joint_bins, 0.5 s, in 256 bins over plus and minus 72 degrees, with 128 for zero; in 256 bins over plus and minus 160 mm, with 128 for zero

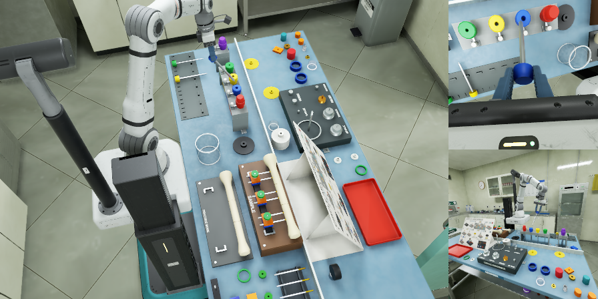R joints 37 22 99 -12 67 -116, 425 -335 313, -22 -8 -97, -97 11 21, 30. Torso joints 614. Base. Camera -826 -176 1466, 56 -8 -82, -21 -98 -5

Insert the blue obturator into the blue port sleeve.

152 139 105 157 155 88 2 128 128 128 128
